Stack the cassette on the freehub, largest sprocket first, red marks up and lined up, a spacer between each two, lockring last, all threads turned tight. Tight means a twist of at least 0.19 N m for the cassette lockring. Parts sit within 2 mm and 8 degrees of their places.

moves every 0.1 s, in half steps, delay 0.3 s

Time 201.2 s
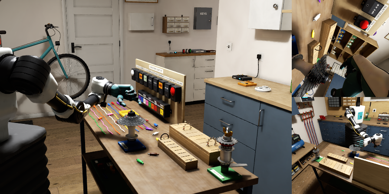C515 R485592583536526410593501538041t515508624i515585625m506543574r490540566l479539559e423589543

R600502465539498517500
R601510460539498517500
R603518453540500514500
R604524447540502514500
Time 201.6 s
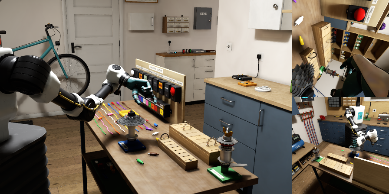C515 R503590579531551420593503537041t515508624i515585625m506543574r490540566l479539559e435587540

R604526444541502516500
R603524443541502516500
R600524442540500514500
R596524443540498514500
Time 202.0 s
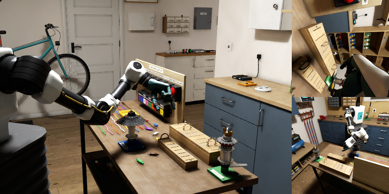C515 R524595571524574437592503538041t515508624i515585625m506543574r490540566l479539559e451589531

R591522447540496514500
R587522448541496516500
R582522449541496516500
R577524448543498515500
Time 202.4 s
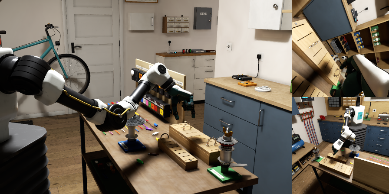C515 R545601560515590459592502539041t515508624i515585625m506543574r490540566l479539559e467588515

R573530447541502513500
R554538456532504510500
R528548475518502506500
R507542492
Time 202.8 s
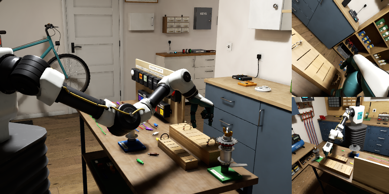C515 R561607552506599485591501541041t515508624i515585625m506543574r490540566l479539559e480583496

R497524500502500499500
hold
hold
hold
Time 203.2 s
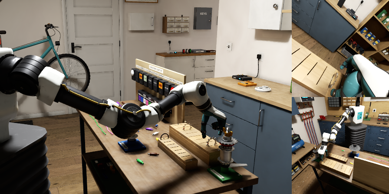C515 R569616546500600500592500540041t515508624i515585625m506543574r490540566l479539559e483581488

hold
hold
R496508498
R495522497
R495530497
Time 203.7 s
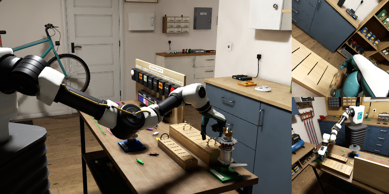C515 R569617547501600500592499540041t515508624i515585625m506543574r490540566l479539559e483581488

R497526497
R497514497
hold
hold
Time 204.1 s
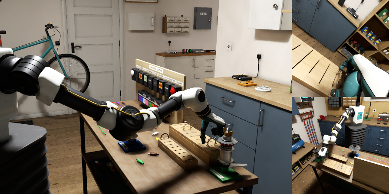C515 R569621546501600500592500540041t515508624i515585625m506543574r490540566l479539559e482583488

hold
Rt500511500i500490500
Rt500504500i500498500m500500499l500500499
Rt500504500i500497500m501500500l500500501
Rt500499500i500499500
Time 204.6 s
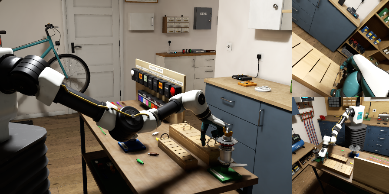C515 R569623546501600500592499540041t515508624i515585626m506543574r490540566l479539559e481583488

Rt500501500i500496500m500500499r500500499l500500499
Rm500500498
Rt500504500i500499500m500500501r500500501l501500500
Rt500502500i500498500m500500501l500500501
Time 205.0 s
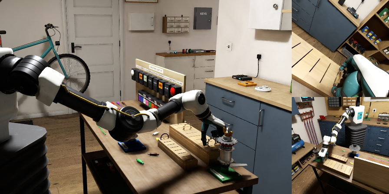C515 R569623546501600500592499540033t515513625i515580626m507543574r490540566l479539560e481583488

Ri500497500m500500499r500501500l500500499
Ri500496500r500501498
Rt500502500m500500498
Rm500500498r500500498l500500499
R496484498
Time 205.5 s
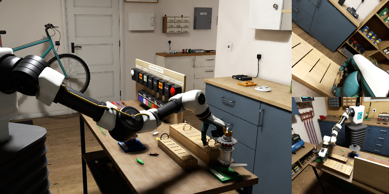C515 R569623546501600500592499540032t515514625i515579626m506543573r490540565l479539559e481583488

R496472498
R497456500
R494448499
R478442510490500498500
R458444521479498494500
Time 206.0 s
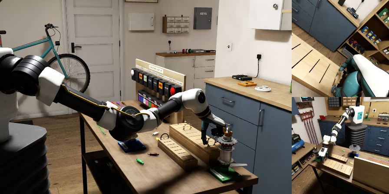C515 R569621546501600500592499540032t515514625i515578626m506543571r491541563l479539557e482583487

R441454532468496490500
R434466533463498486500
R430476534463502486500
R427480531462504485500
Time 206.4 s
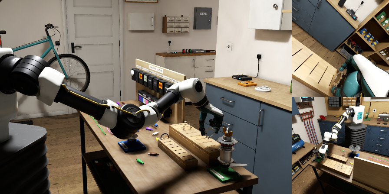C515 R565611548502600494592500540032t515514625i515578626m506543571r491541563l479539557e482582489

R424478530460504486500
R423476532462504487500
R418474532462504487500
R415474535460502486500
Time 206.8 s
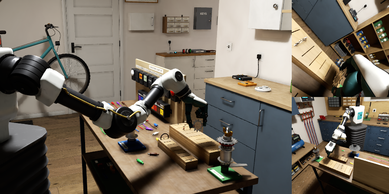C515 R555606553511596473592501540032t515514625i515578626m506543571r491541563l479539557e474588503

R412474538460500486500
R409472540460500486500
R409474537460500486500
R408474533462498485500
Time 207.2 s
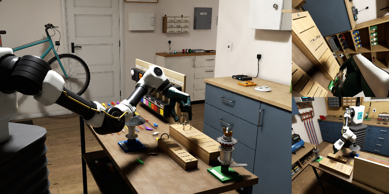C515 R538601559519582446593503537032t515514625i515578626m506543571r491541563l479539557e462591518

R409476527462498485500
R409476524462498485500
R411480520463500483500
R414482518463500483500
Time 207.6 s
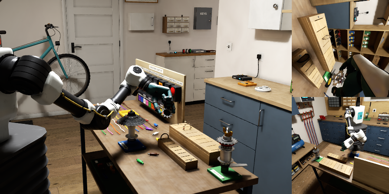C515 R520596566527563427593503537032t515514625i515578626m506543571r491541563l479539557e447592530

R417488515463500483500
R419490517462500482500
R423494519462500482500
R428502519463498483500
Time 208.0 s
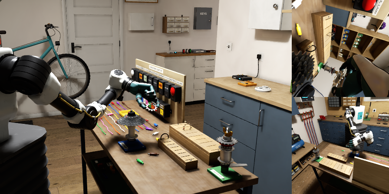C515 R505592570532542415593502537032t515514625i515578626m506543571r491541563l479539557e435594535

R441518516469496487500
R457534514478496489500
R475542507488498494500
R490540500
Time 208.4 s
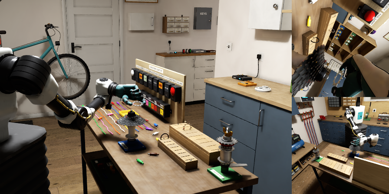C515 R488590574537512408593500537032t515514625i515578626m506543571r491541563l479539557e425595537

R497524497
hold
hold
hold
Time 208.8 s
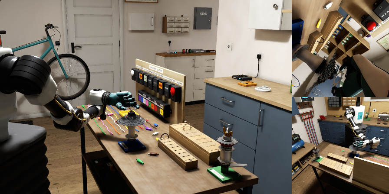C515 R483597577539500408592500539032t515514625i515578626m506543571r491541563l479539557e422596537

R497502500
R498510501499500498500
R500514500
R499514498
R497508497
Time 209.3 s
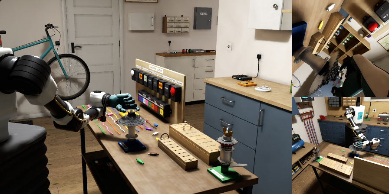C515 R483599576539500408592500539032t515514625i515578626m506543571r491541563l479539557e422596537

R497504497
R499498498
R498496501
R497494500
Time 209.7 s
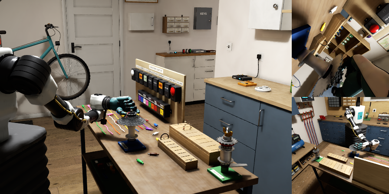C515 R483602577539499408592500539032t515514625i515578626m506543571r491541563l479539557e422596537

R494496499
R496498498
hold
hold
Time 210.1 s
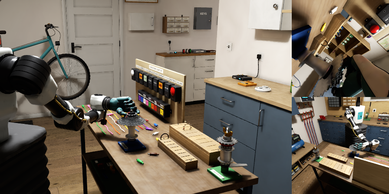C515 R483603577539499408592500539032t515513625i515578626m506543571r491541563l479539557e422595537

Rt500502500i501499500
Rt500501500i500501500
Rt500498500i500502500
Rt500495500i500504500
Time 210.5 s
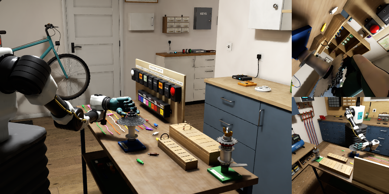C515 R483603577539499408592500539032t515513625i515578626m506543571r491541563l479539557e422596537

Rt500493500i500507500m500500501r500500501l500500501
Rt500497500i500505500m500500502r500500502
Rm500500503l500500502
Rr500500502
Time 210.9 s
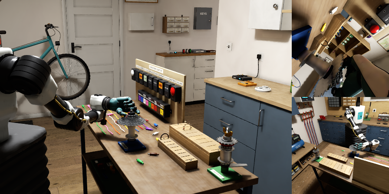C515 R483603577539499408592500539034t515512625i515580626m506543571r491541563l479539557e422596537

hold
hold
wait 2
R495486504t500501500r499500499
R492472512t500498500i500502500r499500500
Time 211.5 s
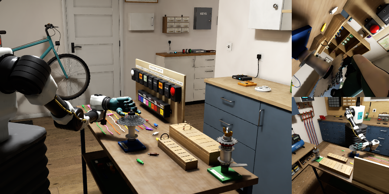C515 R483603577539499408592500539041t515508625i515585626m506543574r491540566l478539559e422596537

R489454527504500502500t500501500i500499500m500500499r500500499l501500499
R490446539509502505500t500503500i500497500m500500501r500500501l501500500
R501448540520502509500t500503500i500498500m500500501
R517464527530500515500t500503500i500498500
R530480515537500517500t500503500i500497500
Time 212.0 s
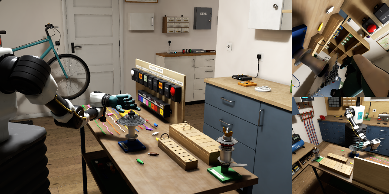C515 R482599579539500408592500539042t515508625i515586626m506543574r490540566l478539559e422593539

R536488507538500515500
R538492505538498515500m500500499r500500499
R539496504538498515500t500502499i500498499m500500498r500500498l500500499
R540498501538498515500t500500499m500500499r500500499l499500500
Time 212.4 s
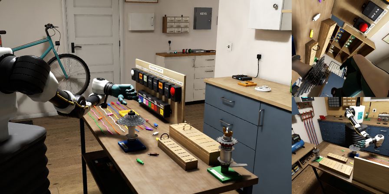C515 R484593585537516409592501538037t515511625i515583626m506543574r490540566l479539559e424585545

R541500500540498514500i500500499m500500501r500500501l500500501
R540502496540498514500t500499500i500501500r500500501
R541504490540498514500
R541508485538498515500
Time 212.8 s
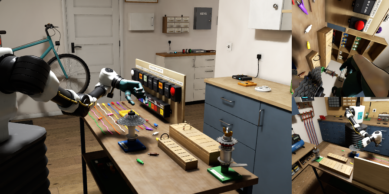C515 R493593587534547418592501539032t515514624i515579625m506543573r490540565l478539559e428584545

R539510481538500515500
R538514480538500515500
R535514477538500515500
R536518474537500517500
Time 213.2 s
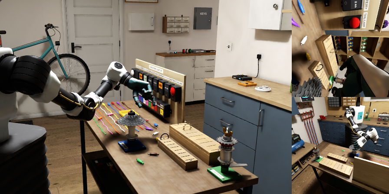C515 R502596587529570435591500541034t515513624i515580625m506543574r490540566l479539560e434587541

R533518474537500517500
R530520476537500517500
R528520477539500517500
R526520479540498514500
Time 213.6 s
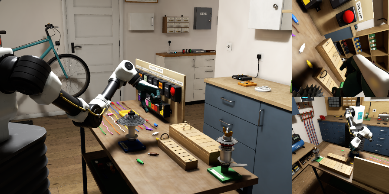C515 R508600584521586453591500541034t515513624i515580625m506543574r490540566l479539560e442592533

R525518480540498514500
R523518481540498514500
R522518482538498515500
R517520483538500515500
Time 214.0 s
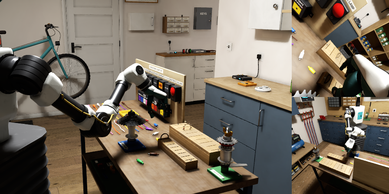C515 R515605580510597480591499541034t515513624i515580625m506543574r490540566l479539560e452598520

R512522483538500515500
R509528482538502518500
R508538481536504520500
R507544484528504516500
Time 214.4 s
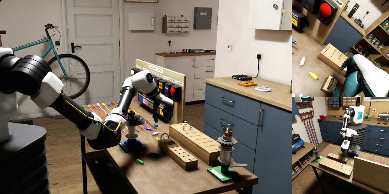C515 R520610578500600506591498542034t515513624i515580625m506543574r490540566l479539560e462600502

R502548490516502510500
R499538496
R497520500
R497504500
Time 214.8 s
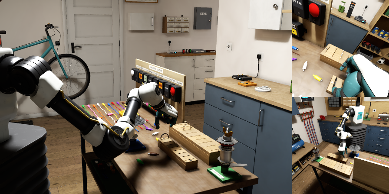C515 R521616575489596527592499540034t515513624i515580625m506543574r490540566l479539560e470599482

hold
hold
R497510500502500499500
R498524501503500500500
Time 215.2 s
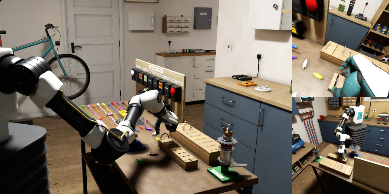C515 R521623575487594532592500539034t515513624i515580625m506543574r490540566l479539560e469600480

R497532500
R499528498503500500500
R499516498
R497504500
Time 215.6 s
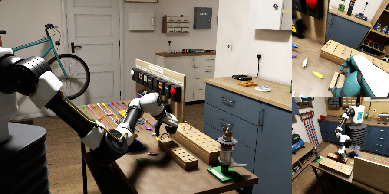C515 R521626575486594533592500539034t515513624i515580625m506543574r490540566l479539560e468601479

hold
hold
hold
Rt500505500i500495500
hold
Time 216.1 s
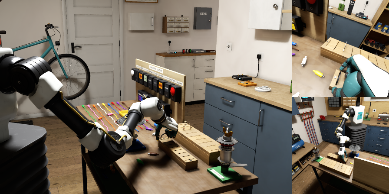C515 R521630575486593534592499539034t515513624i515580625m506543574r490540566l479539560e467602479

Rt500505500i500495500
Rt500504500i500495500
Rt500503500
Rt500504500i500501500
Rt500502500i500497500m500500499r500500499l500500499
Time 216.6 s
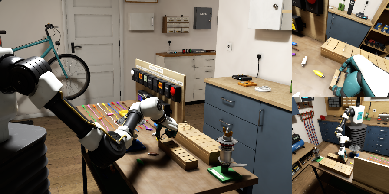C515 R521630575486593534592499539028t515517624i515576625m506543574r490540566l479539560e467602479

Rt500501500m500500498r500500498l500500498
Rt500501500i500495500m500500497r500500497
Rt500503500l501500498
Rm500500498
hold
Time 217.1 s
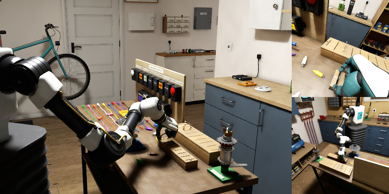C515 R521630575486593534592499539024t515519624i515574626m506543573r490540565l478539559e467602479

hold
R499484498
R499472498
R497456500
R496448501499500498500
R491436502491498495500
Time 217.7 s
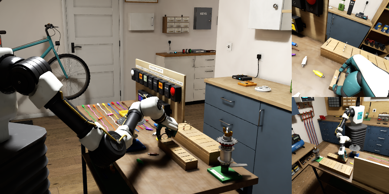C515 R521628575486593534592499539024t515519625i515573626m507543570r490540563l479539557e467602479

R487434503480496488500
R483444504472496484500
R481458502465498482500
R478466502462500482500
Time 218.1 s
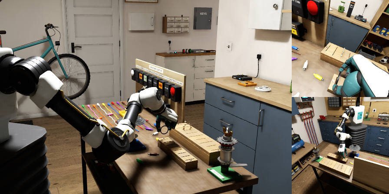C515 R521620575488594532592499540024t515519625i515573626m507543570r490540563l479539557e470599480

R477470500462502482500
R473470501463502483500
R470470501462504485500
R464468503461502483500
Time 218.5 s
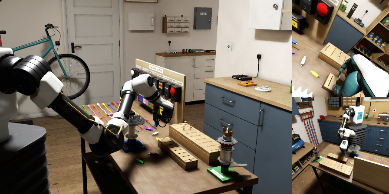C515 R518610574500600507591497542024t515519625i515573626m507543570r490540563l479539557e464601495

R463468505461502483500
R460464504462500482500
R460462504462500482500
R457462504462500482500
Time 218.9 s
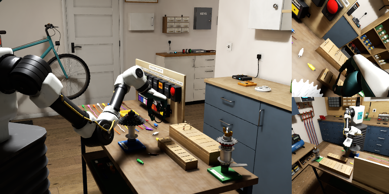C515 R514606574509598485591497540024t515519625i515573626m507543570r490540563l479539557e454602513

R457464504462500482500
R457466504463500483500
R456468502462502485500
R453472502460504486500
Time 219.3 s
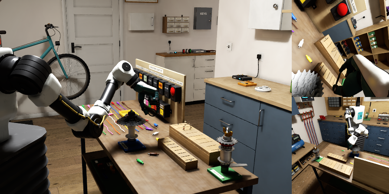C515 R505598574522588457591497541024t515519625i515573626m507543570r490540563l479539557e442599526

R453476502460504486500
R450482505460502486500
R450488505463502486500
R449494507463502486500
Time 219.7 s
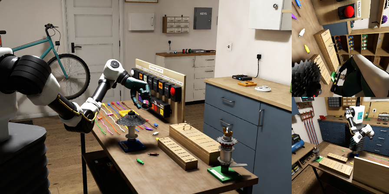C515 R497592574530571436592498540024t515519625i515573626m507543570r490540563l479539557e433597533

R452502510465502485500
R460518511469502487500
R469534509477500490500
R484544503488500494500
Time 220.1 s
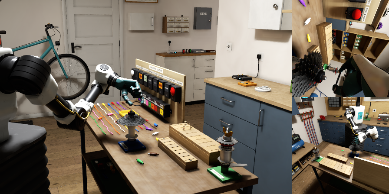C515 R488590575534549420592500539024t515519625i515573626m507543570r490540563l479539557e425595537

R492542499
R497526497
hold
hold
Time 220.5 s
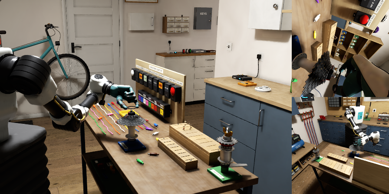C515 R483596577537535414592499539024t515519625i515573626m507543570r490540563l479539557e421596537

hold
R497498500501500502500
R497502500503500503500
R497508500
R496510498
R496508498
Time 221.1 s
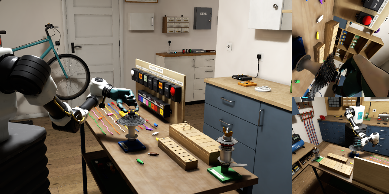C515 R483599577536535414592500539024t515519625i515573626m507543570r490540563l479539557e420597536

hold
hold
hold
R499496498t500501500i501498500
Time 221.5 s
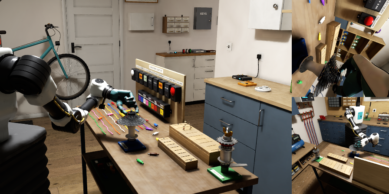C515 R483601577536536414592500539024t515519625i515573626m507543570r490540563l479539557e420597536

Rt501500500i500499500
Rt500498500i500502500
Rt500496500i500505500
Rt500494500i500507500m500500501r500500501l500500501
Rt500497500i500504500m500500502r500500502
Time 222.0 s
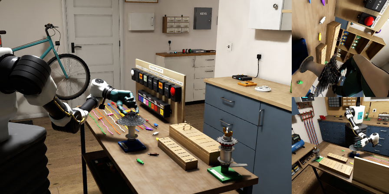C515 R483601577536537414592501539025t515518625i515574626m507543570r490540563l479539557e420597536

Rm500500503l500500502
Rr500500502
R495488504m500500502
R490472513t500499500
R491456528504500502500t500496500i500504500
